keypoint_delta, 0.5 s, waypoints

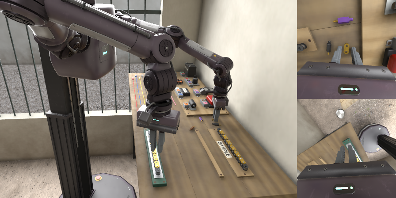R 34 404 512, 0 100 0, -95 0 33, 10. L 366 579 990, 0 100 0, 12 0 99, 28. Base. Camera 596, 1 44 90, 100 -2 0

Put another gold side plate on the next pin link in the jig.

R500500500500500501500499501 L500505500498500474504500528 B499500500
